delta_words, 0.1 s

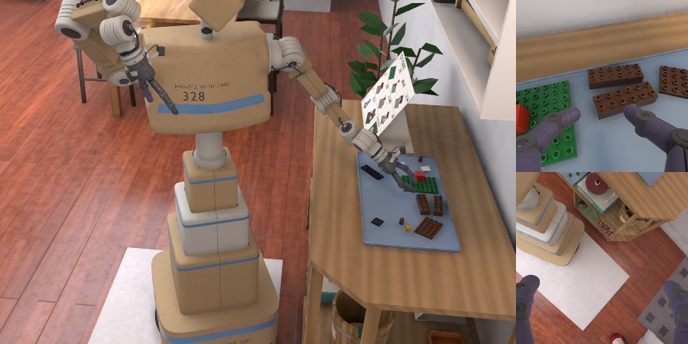R -249 772 1446, 39 92 8, 58 -18 -79, 126, tips 0 -74 146, 0 74 147. L 575 1210 1704, 76 59 -25, -32 0 -95, 45, tips 0 31 146, 0 -30 147. Base. Camera 2058, 1 57 82, 100 -2 0

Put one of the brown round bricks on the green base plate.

R right 0 L left 21 down 5 near 47 cw 6 open 1i500499500 B500500500
